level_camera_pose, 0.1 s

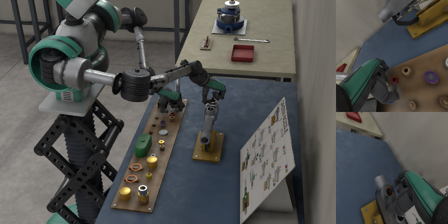R 159 1013 1697, 3 100 2, 89 -4 45, 16, tips 16 24 107, 17 67 108, 7 44 68, -10 42 60, -22 40 54. L -16 1152 1843, 2 100 1, -100 2 -5, 19, tips 17 -23 107, 17 -71 108, 6 -44 74, -10 -41 66, -22 -39 60. Base. Camera 1969, -2 53 85, 100 3 0
R540753674503600502589496545016t500500500i500500500m500500500r500500500l500500500 L496788711502600501400502495019t500500500i500500500m500500500r500500500l500500500 B500500500

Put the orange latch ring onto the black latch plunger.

R540753674503600502589496545026t500494501i499506500m500500504r500500503l500500503 Lt500500501l501500500
